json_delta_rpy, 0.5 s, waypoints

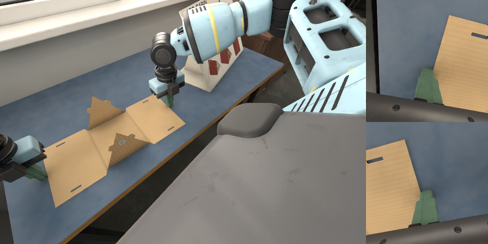R 510 -327 12, 0 -1 -100, -16 -99 1, 0. L 573 101 12, 0 2 -100, -15 -99 -2, 0. Base. Camera 193 -55 428, 42 -46 -79, -74 -67 0

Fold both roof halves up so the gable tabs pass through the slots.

{"right": {"position": {"x": 1.3, "y": 8.9, "z": 39.6}, "rotation": {"roll": 0.4, "pitch": 0.0, "yaw": 0.1}}, "left": {"position": {"x": -1.2, "y": -10.2, "z": 38.7}, "rotation": {"roll": -0.5, "pitch": 0.1, "yaw": -0.2}}, "base": {"forward": 0.1, "left": 0.0, "turn_left": 0.0}}
